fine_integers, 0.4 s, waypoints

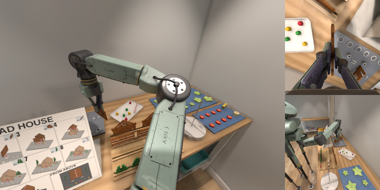R 694 15 1024, -2 -1 -100, -48 88 0, 6. Base. Head -24 33. Camera 237 -36 1368, 76 -34 -55, -41 -91 0
69400,1504,102385,7673,-30294,32,575,0,0,0,-4178,5837

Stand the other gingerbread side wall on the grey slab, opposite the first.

78964,10606,97071,1322,-31300,-12,701,-14,-16,1,-4178,5838
